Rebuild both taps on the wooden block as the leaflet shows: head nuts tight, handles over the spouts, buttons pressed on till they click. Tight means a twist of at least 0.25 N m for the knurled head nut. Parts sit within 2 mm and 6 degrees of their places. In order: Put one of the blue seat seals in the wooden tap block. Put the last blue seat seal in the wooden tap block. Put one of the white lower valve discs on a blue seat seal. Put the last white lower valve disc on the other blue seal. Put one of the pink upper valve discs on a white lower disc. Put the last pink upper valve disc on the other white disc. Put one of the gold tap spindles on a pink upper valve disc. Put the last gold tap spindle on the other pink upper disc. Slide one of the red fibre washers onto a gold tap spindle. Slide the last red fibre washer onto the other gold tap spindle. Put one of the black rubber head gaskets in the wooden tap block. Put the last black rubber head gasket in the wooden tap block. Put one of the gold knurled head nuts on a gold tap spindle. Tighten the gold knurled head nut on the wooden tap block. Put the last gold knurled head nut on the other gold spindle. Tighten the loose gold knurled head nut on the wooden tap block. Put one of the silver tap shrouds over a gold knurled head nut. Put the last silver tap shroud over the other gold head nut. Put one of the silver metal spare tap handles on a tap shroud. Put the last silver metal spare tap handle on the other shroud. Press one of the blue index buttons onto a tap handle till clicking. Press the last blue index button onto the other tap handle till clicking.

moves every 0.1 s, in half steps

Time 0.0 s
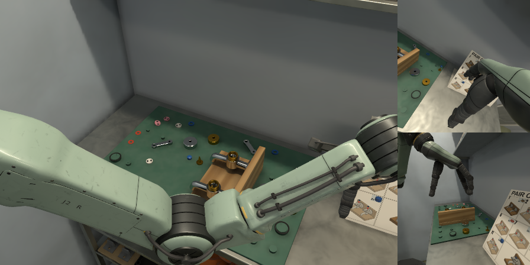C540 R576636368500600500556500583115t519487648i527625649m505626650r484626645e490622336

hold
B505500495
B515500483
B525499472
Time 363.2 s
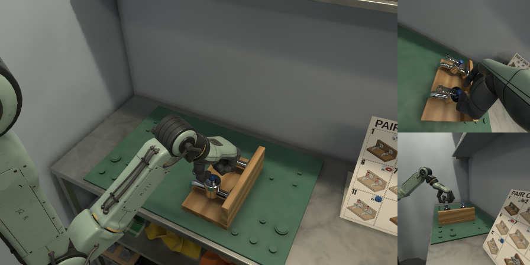C540 R504670409500600499576500565007t522537628i524575630m508552589r486548580e424653339

Rr500500501
R500498500
R502490494
R504484485
R509482468500498500500
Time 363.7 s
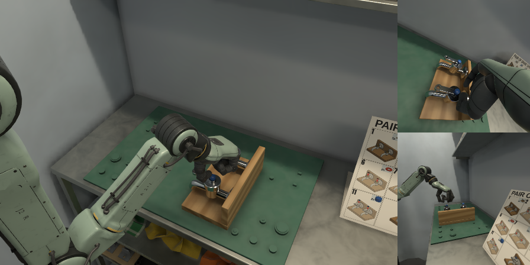C540 R505668407500600499576500565007t522537628i524575630m508552589r486548580e425653339

R516486450500496500500t501498500i500502500
R520490433502492501500t500494501i499506500
R523494420500490500500t500491502i499509500
R527498413500490500500t500490502i499510500
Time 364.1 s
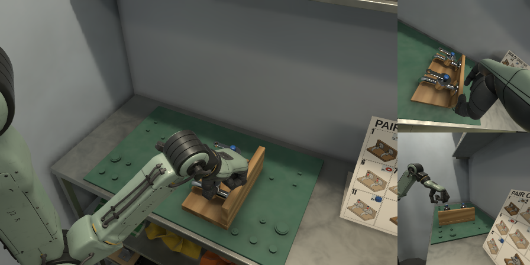C540 R510666391500600501571500570019t522530630i523583631m508552589r486548580e423653338

R527500413500490500500t499491501i498510502
R525500411497490500500t496490507i498508506
R525502411497490500500t496492508i498507508
R524504418499492502500i499505506
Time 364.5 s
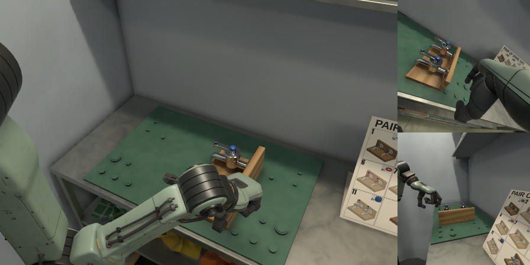C540 R515666373500600501566499575035t519519636i520593637m508552589r486548580e425653340

R524504426499494502500t500498502i499502503
R519504440497494500500
R514504452
R510504467t501500500
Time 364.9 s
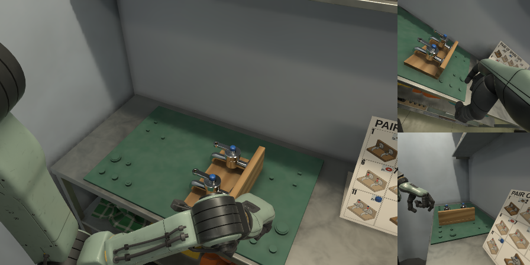C540 R519667358500600501563499578038t519517638i520595640m508552589r486548580e430653339

R507504480
R503502490
hold
hold
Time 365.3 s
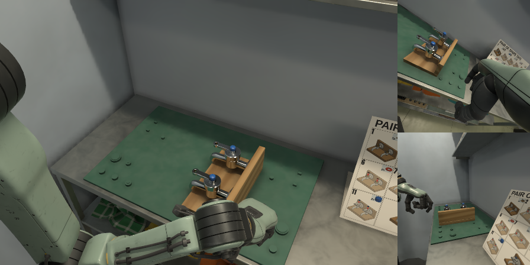C540 R520667356500600500563500578038t520517638i520595640m508552589r486548580e431653339

hold
hold
hold
hold
